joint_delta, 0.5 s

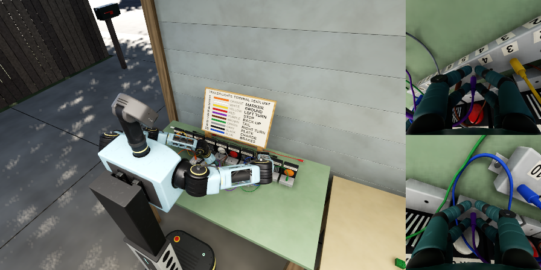R joints 73 47 -113 65 -83 34 83, 574 -336 50, 31 13 -94, -41 91 0, 4, tips 19 -10 131, 19 10 131, -19 11 131, -19 -11 131. L joints 59 7 -93 71 -129 58 131, 489 -65 58, 25 -21 -95, 54 84 -4, 3, tips 19 10 131, 19 -10 131, -19 -11 131, -19 11 131. Torso joints 819. Base. Camera -310 -536 1154, 62 42 -66, 49 -87 -9

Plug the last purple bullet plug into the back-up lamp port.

R494492502487508505491499t500500499i500499500m500465477r500535477 L502456509420560534441499t500500500i500500500m500534478r500466478 B500500500
